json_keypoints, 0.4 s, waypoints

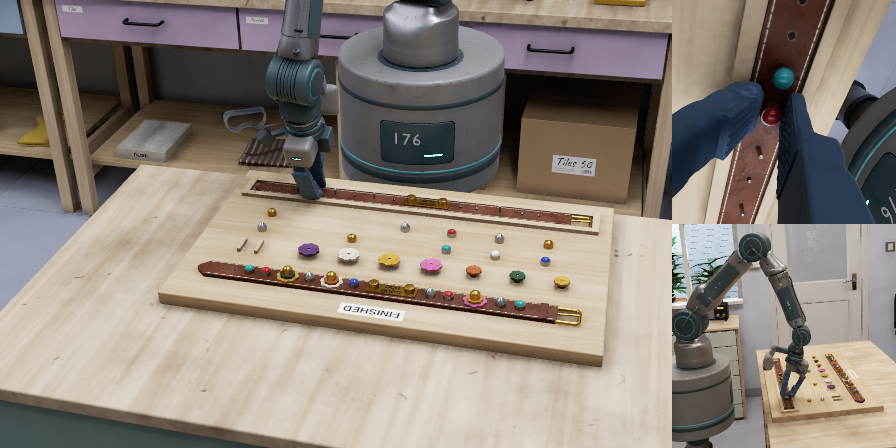R 360 -177 45, -32 5 -95, -93 15 32, 17. Camera 1890 63 888, -85 -11 -51, -11 99 -3
{"arm": {"points": [398.1, -183.3, 159.1, 377.4, -179.7, 39.5, 342.6, -174.1, 51.4]}}

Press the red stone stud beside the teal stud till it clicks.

{"arm": {"points": [393.4, -181.1, 177.8, 385.4, -180.4, 56.7, 349.6, -174.6, 64.8]}}
